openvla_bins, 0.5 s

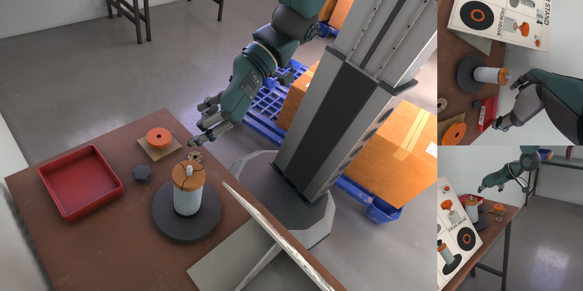R -36 -41 497, -76 35 54, -13 73 -67, 53, tips 15 0 124, 15 93 125, 6 43 74. Camera 1329, 12 -64 -76

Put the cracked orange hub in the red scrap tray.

123 178 91 130 123 111 140 128 128 128 128 128 128 128 128 128
